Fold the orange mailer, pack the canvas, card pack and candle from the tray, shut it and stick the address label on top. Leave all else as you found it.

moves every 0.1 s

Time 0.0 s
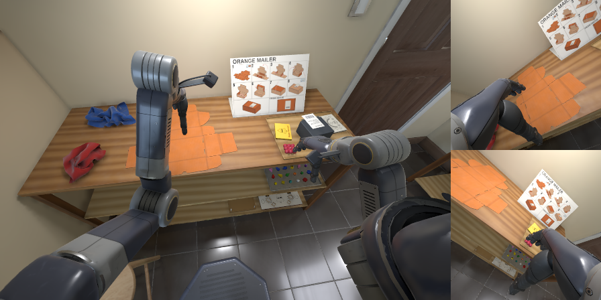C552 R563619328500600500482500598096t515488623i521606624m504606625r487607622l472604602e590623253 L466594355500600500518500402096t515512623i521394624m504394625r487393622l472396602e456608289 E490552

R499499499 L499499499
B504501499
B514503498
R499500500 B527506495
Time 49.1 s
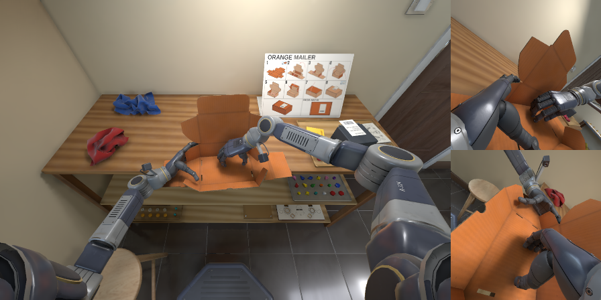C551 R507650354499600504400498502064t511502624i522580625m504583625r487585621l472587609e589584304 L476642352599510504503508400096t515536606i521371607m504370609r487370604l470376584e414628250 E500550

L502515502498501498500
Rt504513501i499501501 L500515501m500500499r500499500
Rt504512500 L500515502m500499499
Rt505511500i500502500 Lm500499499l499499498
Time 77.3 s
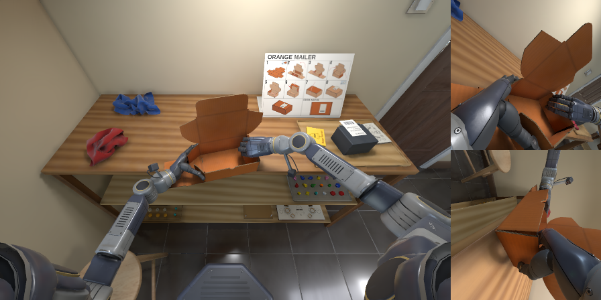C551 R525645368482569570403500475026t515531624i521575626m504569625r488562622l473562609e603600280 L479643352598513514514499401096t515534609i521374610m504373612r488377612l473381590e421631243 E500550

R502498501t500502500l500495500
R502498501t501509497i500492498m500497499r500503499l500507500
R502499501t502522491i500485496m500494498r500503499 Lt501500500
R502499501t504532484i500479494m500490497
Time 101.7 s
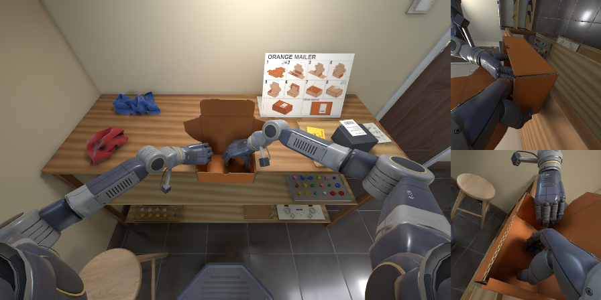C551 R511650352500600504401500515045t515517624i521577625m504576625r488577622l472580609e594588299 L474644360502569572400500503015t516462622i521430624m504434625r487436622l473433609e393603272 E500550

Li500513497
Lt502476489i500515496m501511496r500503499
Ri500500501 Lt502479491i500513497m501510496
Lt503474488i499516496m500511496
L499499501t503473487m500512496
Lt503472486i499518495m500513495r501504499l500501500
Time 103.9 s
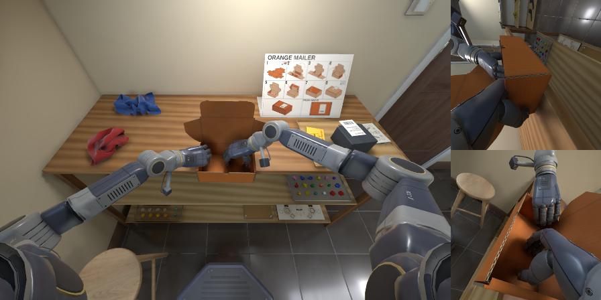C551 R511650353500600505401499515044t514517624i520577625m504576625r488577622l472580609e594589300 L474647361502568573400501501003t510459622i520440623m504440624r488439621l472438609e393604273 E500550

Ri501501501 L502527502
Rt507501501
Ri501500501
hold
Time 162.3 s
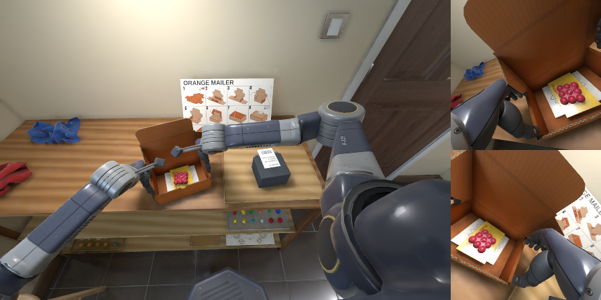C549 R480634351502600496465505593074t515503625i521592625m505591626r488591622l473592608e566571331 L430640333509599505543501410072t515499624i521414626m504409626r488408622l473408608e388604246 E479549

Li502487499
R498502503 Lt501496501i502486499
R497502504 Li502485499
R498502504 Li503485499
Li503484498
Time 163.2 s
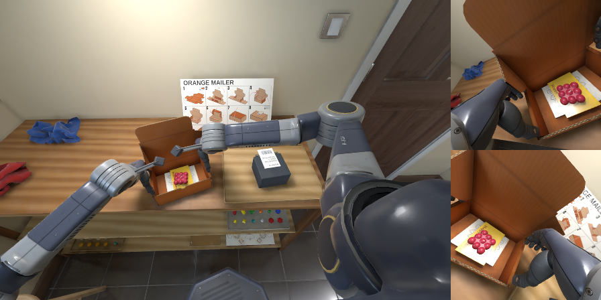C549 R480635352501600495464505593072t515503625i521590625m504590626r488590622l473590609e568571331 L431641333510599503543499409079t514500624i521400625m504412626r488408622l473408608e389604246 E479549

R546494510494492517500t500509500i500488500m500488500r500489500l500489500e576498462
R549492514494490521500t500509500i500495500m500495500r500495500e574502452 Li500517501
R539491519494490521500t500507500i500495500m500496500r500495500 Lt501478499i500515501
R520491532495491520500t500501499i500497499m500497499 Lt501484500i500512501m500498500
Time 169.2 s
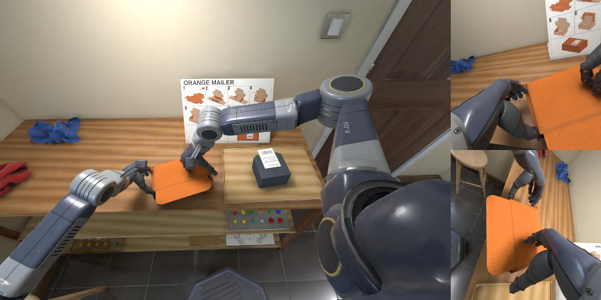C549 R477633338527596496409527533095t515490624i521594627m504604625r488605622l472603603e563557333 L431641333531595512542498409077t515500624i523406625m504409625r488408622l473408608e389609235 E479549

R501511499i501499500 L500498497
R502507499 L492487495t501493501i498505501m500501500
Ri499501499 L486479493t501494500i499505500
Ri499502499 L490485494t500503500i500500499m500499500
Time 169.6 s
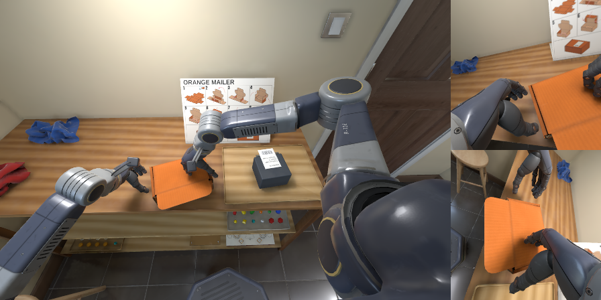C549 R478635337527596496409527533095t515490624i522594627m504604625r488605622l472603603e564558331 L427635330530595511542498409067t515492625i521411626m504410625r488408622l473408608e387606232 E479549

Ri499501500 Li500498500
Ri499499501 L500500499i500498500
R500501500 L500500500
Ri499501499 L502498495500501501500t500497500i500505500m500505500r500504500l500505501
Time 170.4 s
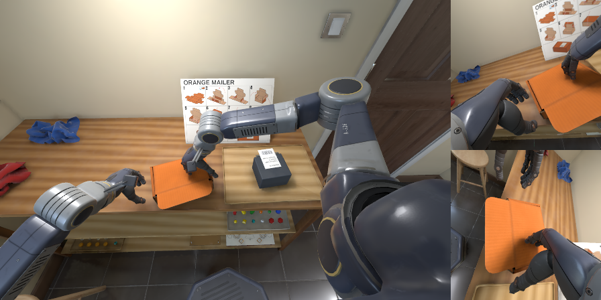C549 R478635337527596496409527533096t515490624i520597627m504604625r488605622l472603603e564558332 L433628315523597512531504405047t515486625i521424626m504424625r488422622l473421609e385604224 E479549

L534484468502508509500t500491500i500505500m500505500r500505500l500505500
L544489481502504510500t500495500i500502500m500502500r500506500l500505500
Ri501500500 L550496497502500510500t501495499i500505499m500504499
L552501508501498510500t500496500i500503500m500503500e527502579
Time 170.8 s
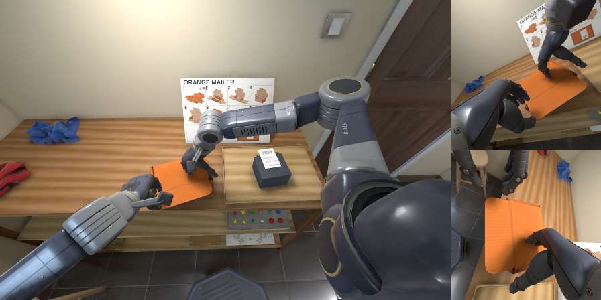C549 R477635338527596496409527533096t515490624i521597626m504604625r488605622l472603603e563558332 L452624309509599514526511404033t515478624i521431625m504430625r488429622l473428609e387605237 E479549

Ri500499500 L552503512501497510500t500493499i500503500m500502500e538499580
L549505512502496509500t501485497i500506499m500503499e545499567
Ri500498501 L540513509504497508500t499500500i500499500m500499500
Ri500497501 L529521505504499506500t500505500m500499500
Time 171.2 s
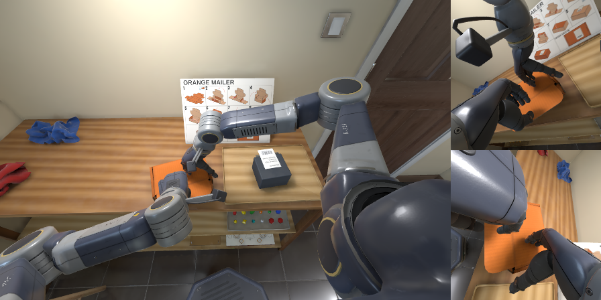C549 R477635337527596496409527533096t515490624i521597626m504604625r488605622l472603603e563558331 L468627314497598517529517406020t516468623i521434625m504432625r488430622l473428609e404605265 E479549

R500500498500500499500 L515525500504500503500t499507502
R498498500i500497501 L505525497504500501500
R494490506501502501500i500497501 L501524496503500501500t500501500e497505493
R488485514503504503500i500501500 L501520496502500501500
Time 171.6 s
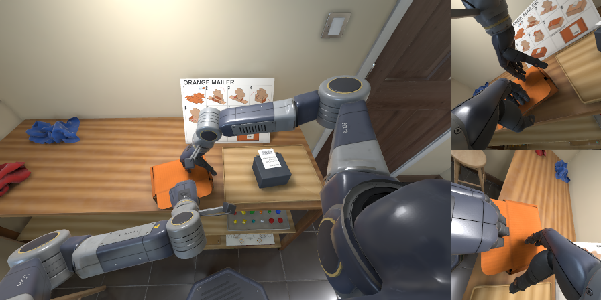C549 R476632340526597497410526535094t515490624i521594627m504604625r488605622l472603603e563557332 L472639314493597523528524407030t515476624i521430625m504430625r488430622l473428609e407608265 E479549

R481492523504505505500i500506499e487500503 L501512497502500500500
R476503530505507506500i500509498e483506504
R474509531505508506500i500507498e480509504 L499501499501500500500
R475511529504507504500i500504499
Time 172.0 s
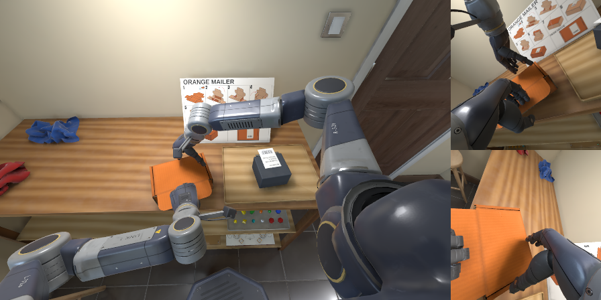C549 R465633352518598500412516545096t515490624i521602625m504604625r488605622l472603603e556558333 L472640313493597525528526408031t515476624i521430625m504430625r488430622l473428609e407608264 E479549

R478510523502506498500 L500500499501500501500
R483511515498506492500 Lm500501501
R490512505494504487500 L500501499501500500500
R495511498492502485500 L500503499502500500500
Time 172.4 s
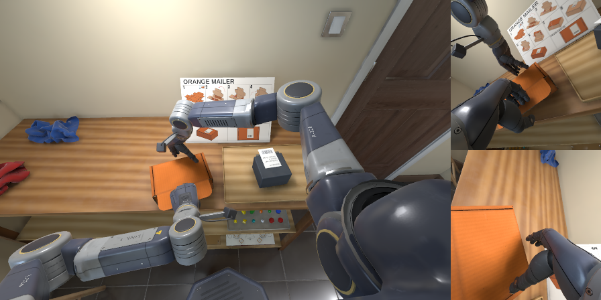C549 R460638358532595493419531550096t515490624i521604625m504604625r488605622l472603603e542561334 L472640313492596526528527408030t515476624i521430625m504431626r488430622l473428609e407609264 E479549

R497506496494501490500 L500511499506500502500e499498496
L499517501509500503500e499499496
R501499498 L499518503510500503500m500499500e499501497
R502499498500500500500 L498517506510500503500m500497500e500502499
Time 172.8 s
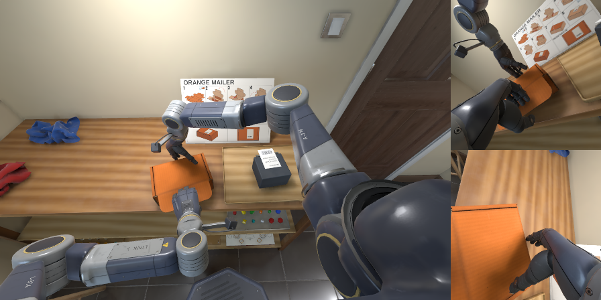C549 R459640357537592490421537549096t515490624i521604625m504604625r488605622l472603603e535563334 L472646315488591539527541413029t515476624i521431625m504432625r488430622l473428609e407610263 E479549

R501499499500500499500 L497516509510500503500
L496514510508500503500m500497501
L497509505504500502500
R500499499 L500504498500500500500
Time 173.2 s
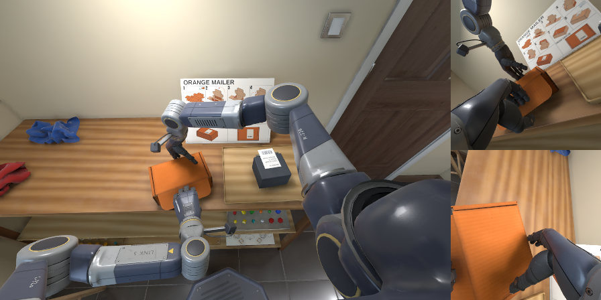C549 R459640357538592489422538549096t515490624i521604625m504604625r488605622l472603603e535563334 L471650318485586548525551418030t515476624i521431625m504431625r488430622l473428609e408610263 E479549

L506502484494500498500
R500499499499500499500 L511499471489500497500
R500498499499501497500 L513493465487500496500e508508496
R499498500498501496500 L513486467486500496500
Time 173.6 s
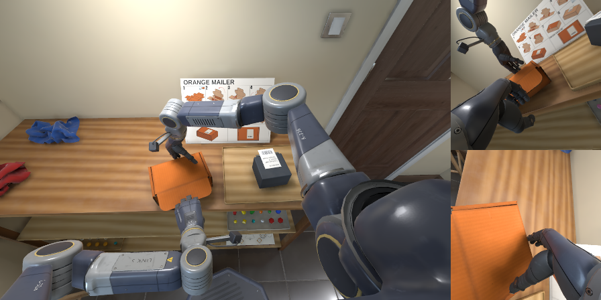C549 R459639357541591488423541549096t515490624i521604625m504604625r488605622l472603603e534562333 L475648305490593534527536411031t515476624i521430625m504429626r488430622l473428609e410613261 E479549

R498498500497500496500 L508475480487500496500m500501500
R498498500497500496500 L502467494487500496500
R498497501498501495500 L499465501488500497500e506498508
R498498500498501496500 L499469503490500497500e507495511
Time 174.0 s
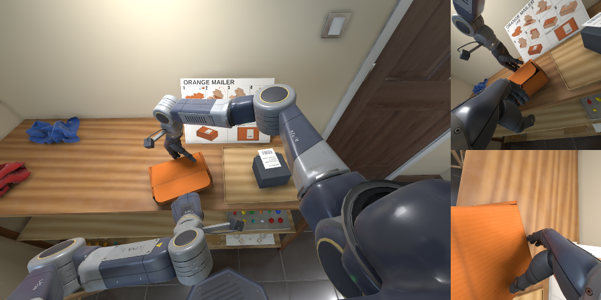C549 R459638357547587484427548548096t515490624i521604625m504604625r488605622l472603603e528563332 L477635302495599516529517406031t515476624i521430625m504430626r488430622l473428609e413614262 E479549

R499498499499500498500 L500481502
hold
R501499499 L500499499500500500500
L500500499
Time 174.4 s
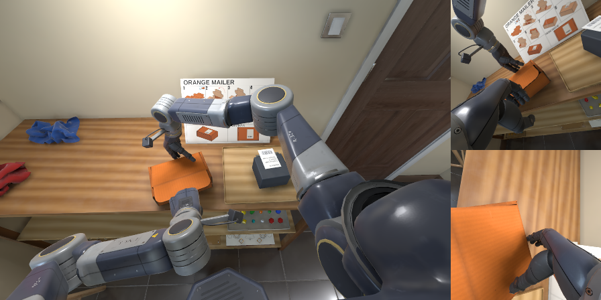C549 R458638357548586483427549547096t515490624i521604625m504604625r488605622l472603603e526563332 L476632303496599513529514405031t515476624i521430625m504430626r488430622l473428609e414613264 E479549

hold
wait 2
R501499498 L501499498
R502498496
L501499498
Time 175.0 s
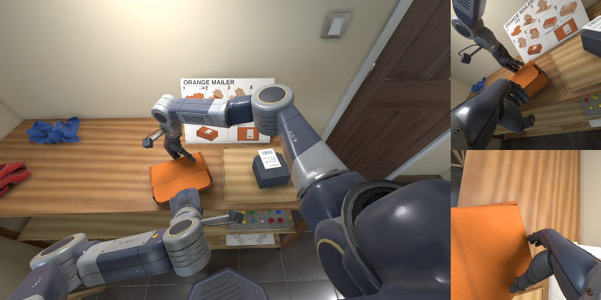C549 R459638357548586483427549547096t515490624i521604625m504604625r488605622l472603603e527563332 L477632302496599513529514405031t515476624i521430625m504430626r488430622l473428609e414613264 E479549

L500499498
hold
hold
R500501499501498503500 L502510502499497500500
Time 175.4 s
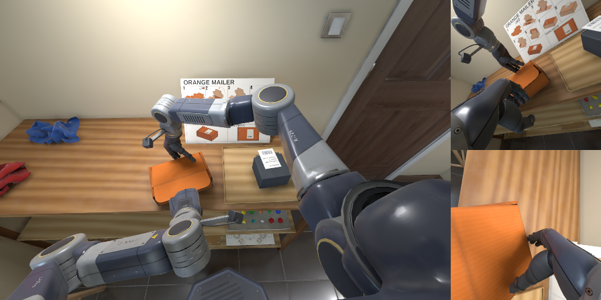C549 R459638357547587484427549547096t515490624i521604625m504604625r488605622l472603603e527563332 L477632302496599513530514405031t515476624i521430625m504430626r488430622l473428609e414613264 E479549

R500502499503497506500 L504520505499495500500
R500502500504496507500 L502517508
R500502500504496507500 L498510511
L497515508504499501500
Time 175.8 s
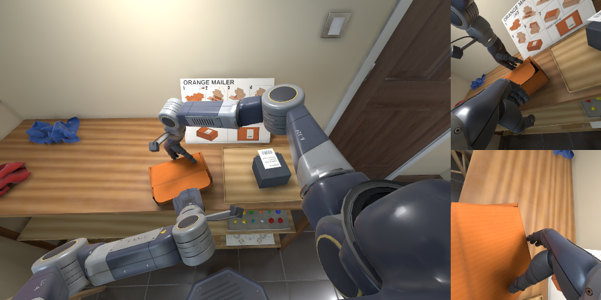C549 R458640357539592491420539545096t515490624i521604625m504604625r488605622l472603603e533563333 L476639306495599513533514407030t515476624i521430625m504431626r488430622l473428609e414615262 E479549

R499499500500500500500 L498522504507499502500e493501493
R498498500498501496500 L497517505507500503500
R497497500497501493500 L494508510507500503500
R497496500496501491500 L493505515511500504500
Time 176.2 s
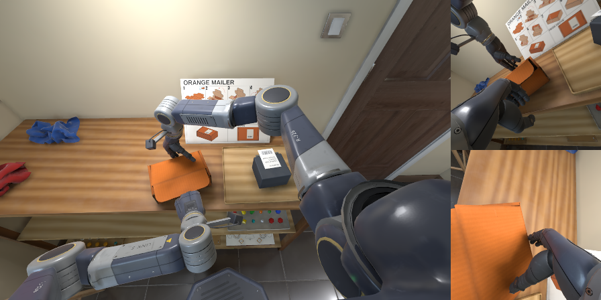C549 R457639358545588488423546545096t515490624i519608623m504604625r488605622l472603603e529564333 L475646310491597524533526409029t515476624i521430625m504433625r488430622l473428609e412615261 E479549

R496496499495500490500 L492506518514500505500
R496496498494500490500i502495502 L492502518511500504500m500496500
R497497498494500490500i503492503 L492497518505500501500
R498498497495500493500i504491503 L492495516496499498500m499495500
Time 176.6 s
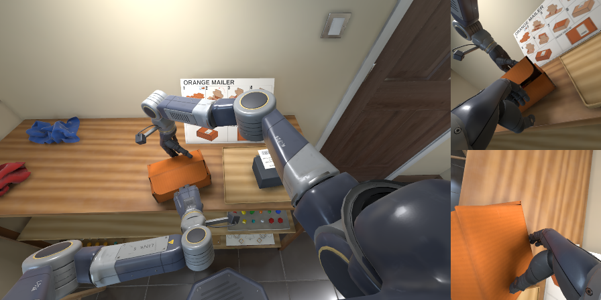C549 R456637359557580481431559543096t515490624i519609623m504604625r488605622l472603603e517564329 L472646318487592536531539413030t515476624i521430625m504432625r488430622l473428609e410613261 E479549

R499498496497500495500i504490504 L492494515486499495500m499495500e494493504
Ri504490504 L492486517479500492500e494489509
Ri502495502m500499500r500498500 L493477517476500491500m500496501e497486514
R503501496501499503500t500507502i500495502m500497501r500496500l500497502 L497482509479500492500m500495501
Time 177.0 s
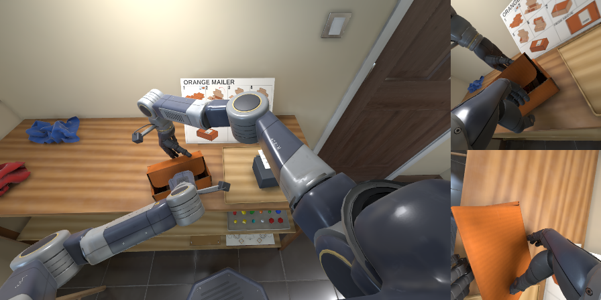C549 R456636358559578480433561542096t515489623i521605625m504604625r488603622l472603603e513565327 L469640323497600507534508406030t515476624i521430625m504431625r488430622l473428609e409609265 E479549

R505502496503499507500i499498501r500496500e522494509 L502494499484501494500
R506503496504499509500t501508502i500497501m500497500r500496500l500496502 L503503494490501496500
R506504496505498510500t501507502i500496502m500497500r500496500l500497502 L504508494494500497500
R507506497506498511500t501507502m500497500 L503511494496500498500m500497501
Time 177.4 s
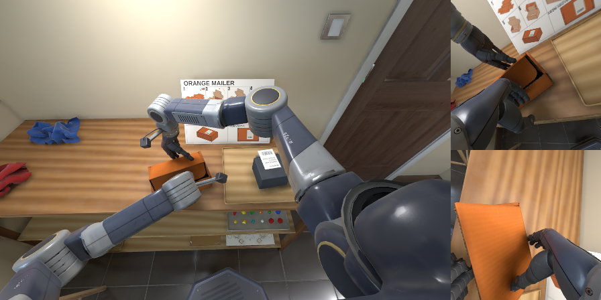C549 R457639358548587486425549545094t514493625i520604625m504600626r488598622l472599605e523563331 L470644320502600494534493406031t515476624i521430625m504429625r488430622l473428609e410610265 E479549

R507506497505498512500t501504501r500498500 L503509495
R505504497503499509500t500502501i501497501 L502505497499500500500
Rt500501500i501498501 L501501498499500500500m500499500
R502502498t500499500m500501500
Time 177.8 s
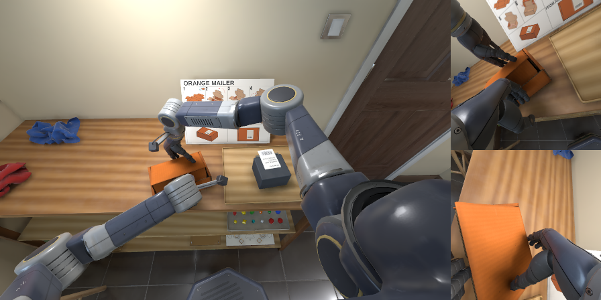C549 R458640357540591490420540546093t515494625i520605625m504598626r488597622l472596606e532563333 L471646319503600492534492406032t515476624i521430625m504428626r488430622l473428609e410611264 E479549

Ri501498501 Lm500500499
R502502498501499501500t500499500 Lm500501499
R503504500503498506500 L502503496m500501500
R504506501506498511500 L503507494
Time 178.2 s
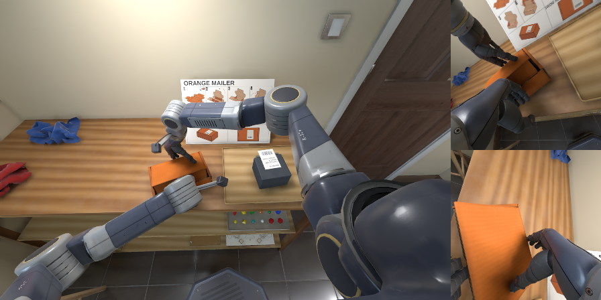C549 R458641358535593493418534545095t515491624i521603625m504599626r488597622l472596606e535564333 L471647318503600492534492406031t515476624i521430625m504429625r488430622l473428609e411612263 E479549

R505507501507498514500l500501500e530504502 L503512495
R505508500507498514500t500501500m500505500r500508500l500507496 L502513497m500501500
R505508500507498514500t500499500i500501500r500507500 L501509498
R504508499507498514500r500506500
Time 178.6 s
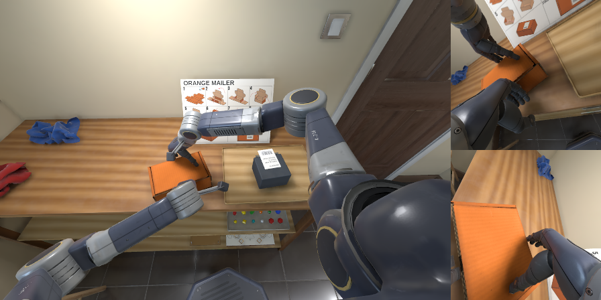C549 R458643358518598503412515546096t516490624i521603625m504603626r488603622l472601604e546566334 L472651318503600492534492406031t515476624i521430625m504430625r488430622l473428609e410614261 E479549

R503505499504499509500t499500500 L501497496
Rt498501500 L503494493
R502503500501499501500 L504493492
L503493493
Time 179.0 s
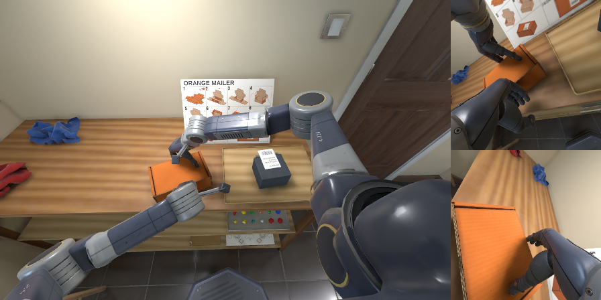C549 R458644359511599506411506545096t516488623i521602625m504604626r488605622l472603603e551567334 L473649315503600492534492406031t515476624i521430625m504431625r488430622l473428609e411614262 E479549

L502495495
Rt498503501
hold
Rt498504501 L500500500
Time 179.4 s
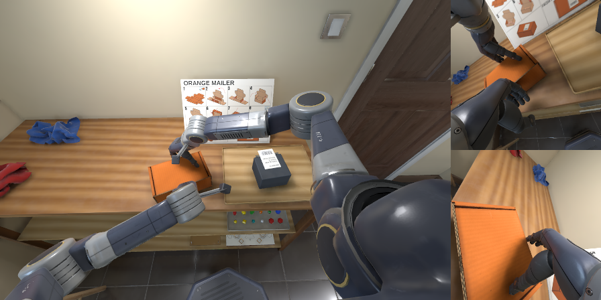C549 R458644359511599506411507545096t516488623i521602625m504604626r488605622l472603602e551567334 L473648314503600492534492406031t515476624i521430625m504431625r488430622l473428609e411614262 E479549

R503500500i500498500m500497499r500496500 L500497500e498498504
R503485500t499511501i500490500m500489499r500489500l500495503e504491500 L500483500e499494510
R506469501499501500500t499512501m500489500r500489500e508481500 L499467499500501500500e499489514
R520465505496506498500t500513500i500506498m500487500r500489500l500495503e516478498 L493461497501504500500e493486509
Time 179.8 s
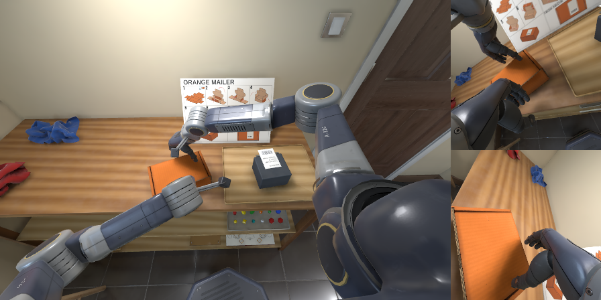C549 R460635359511599505412508546078t515500624i521593626m504593625r488594622l472599605e552562333 L472638314503600492533492406031t515476624i521430625m504431625r488430622l473428609e411610265 E479549

R538471509492512496500t500511500m500488500r500489500l500497502e524482496 L482464496501507500500e482487499
R551480513488517494500t500512500m500488500r500489500l500492503e528486494 L466474495502514500500e466491477
R558486515486519493500t500513500m500488500r500489500l500491503e528490493 L453484493503520500500e454494454
R560490516486520492500t500511500m500488500r500488500l500492502e526492492 L445491492503522500500e453495438
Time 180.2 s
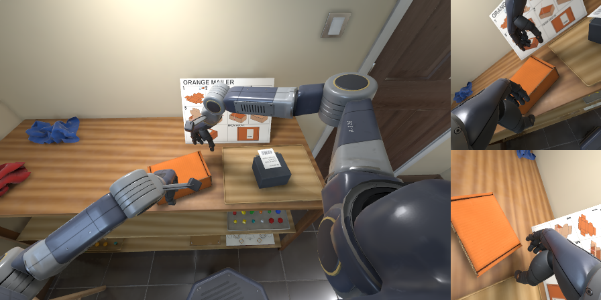C549 R483627364519597483428525564061t515515624i521604625m504578625r488580622l472590608e564556331 L456628312501600495510495401031t515476624i521430625m504431625r488430622l473428609e397606256 E479549

R560492516486519492500t500509500m500490500r500488500l500488501e522493492 L444494493503523500500e461494433
R560494516487519492500t500508500m500495500r500495500l500486500e518496493 L449495497503523500500e472491439
R559497515487519492500t500499500i500495501m499500500r500507500l500498500e515498494 L454496503503523500500e480488453
R556502514487517493500t501505499i500489502m500498500r500508500l500502500e510501496 L461497510502524500500
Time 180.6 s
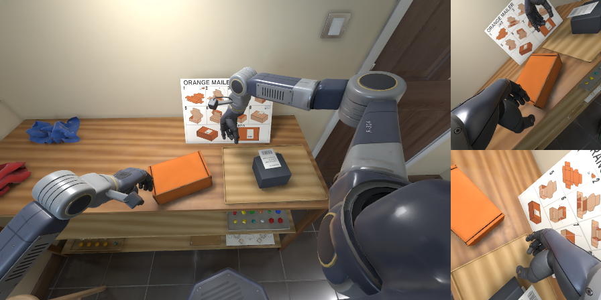C549 R509625371521589459452546575050t515521624i521601625m504571625r488577622l472580609e574553328 L435626313500600499476499403031t515476624i521430625m504431625r488430622l473428609e384602231 E479549

R553506515488516493500t500502500i500491500m500499500r500496500l500495500e506505498 L467498516501524500500
R551510514489516493500i500490500r500495500l500495500e503506499 L472499520501524500500
R551512513489516493500i500491499r500494500l500495500e500510501 L475500522500524500500
R550512512489516494500i500489500r500497500l500496500e497510502 L476500523500524500500
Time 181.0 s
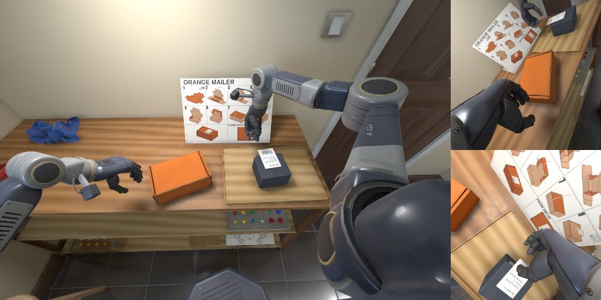C549 R531629376516578439476563574040t515524624i521587625m504570625r488572622l473575609e576556326 L422626322500600499443500418031t515476624i521430625m504431625r488430622l473428609e380596231 E479549

R546511511490514494500i500489500 L478499522501522500500
R529507506494508496500i500488500 L487499513501514500500
Ri500488500
Rt501506499i500499500m500498500
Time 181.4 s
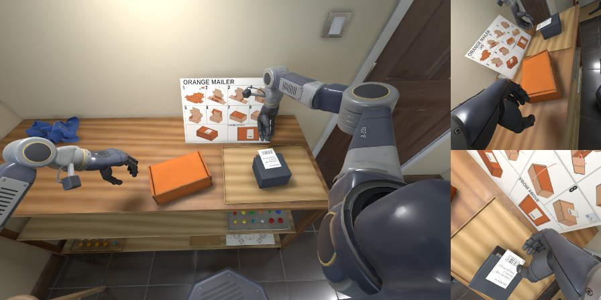C549 R541631378513572432486570570032t515524624i521572626m504570625r488570622l473572609e575559327 L418626327500600500430500428031t515476624i521430625m504431625r488430622l473428609e380593237 E479549

Rt500501500i500497500m499500500
R500499499t500499500i500497500
Rm500501500
R500500500
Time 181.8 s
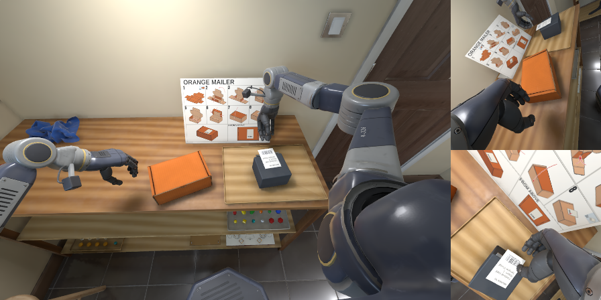C549 R541631378513572432486569571030t515524624i521570626m504570625r488570622l473572609e575559327 L418626327500600500430500428031t515476624i521430625m504431625r488430622l473428609e380593237 E479549

R500500500
hold
hold
R500512496
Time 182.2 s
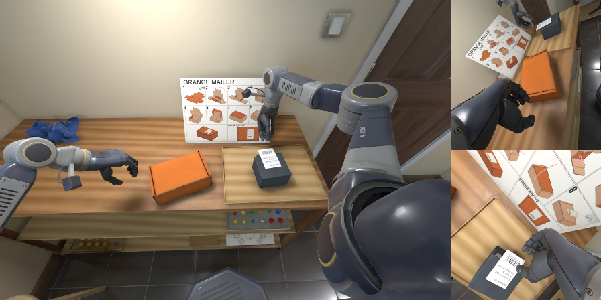C549 R541631379513572432486569571030t515524624i521569626m504570625r488570622l473572609e575559327 L418626327500600500430500428031t515476624i521430625m504431625r488430622l473428609e380593237 E479549

R501524494
R502524491
R502516489500501500500
R503508486
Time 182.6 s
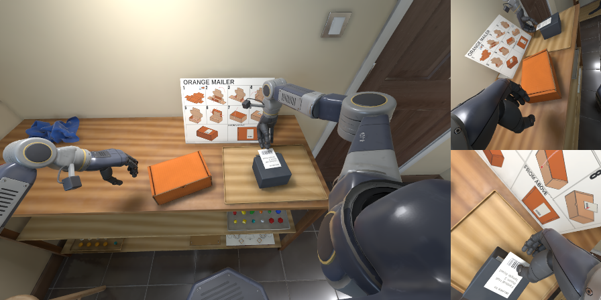C549 R542641375513572432486569571030t515524624i521569626m504570625r488570622l473572609e577563326 L418626327500600500430500428031t515476624i521430625m504431625r488430622l473428609e380593237 E479549

R503501485
R502499490
R500499496
Re496497503
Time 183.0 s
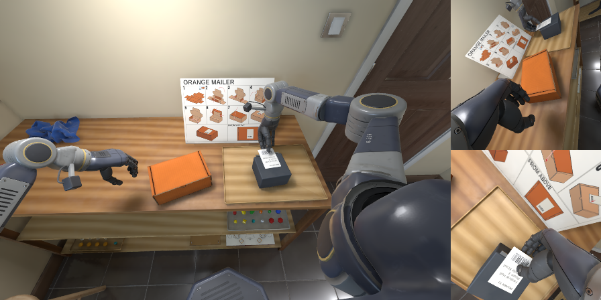C549 R542641372513572432486569571030t515524624i521569626m504570625r488570622l473572609e581563325 L418626327500600500430500428031t515476624i521430625m504431625r488430622l473428609e380593237 E479549

hold
hold
R501498498t500504500i500495500m500496500r500495500l500496500
R501497497t500505500i500494500m500495500r500494500l500495500
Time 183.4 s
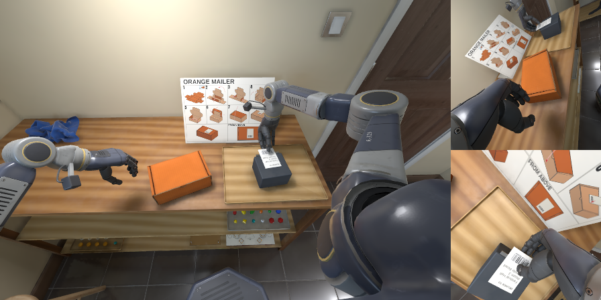C549 R543640372513572432486569571029t515525624i521568626m504569625r488569622l473571609e580562325 L418625327500600500430500428031t515476624i521430625m504431625r488430622l473428609e380593237 E479549

Ri500494500m500495500r500494500l500495500
R500498499t500504500i500494500m500495500r500494500l500495500
Rt500504500i500494500m500495500r500494500l500495500
Rt500504500i500494500m500495500r500494499l500495500
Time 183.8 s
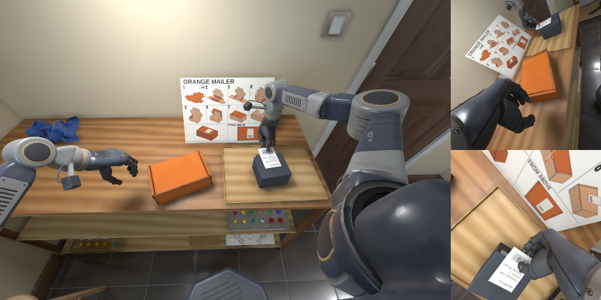C549 R543640371513572432486569571014t515531624i521559626m504561625r488560622l473563609e581561324 L418625327500600500430500428031t515476624i521430625m504431625r488430622l473428609e380593237 E479549

Rt500504500i500494500m500495500r500494499l500495500
Rt500504500i500494500m500495500r500494500l500495500
Rt500504500i500494500m500495500l500495500
Rt500505500m500495500r500496500l500495500
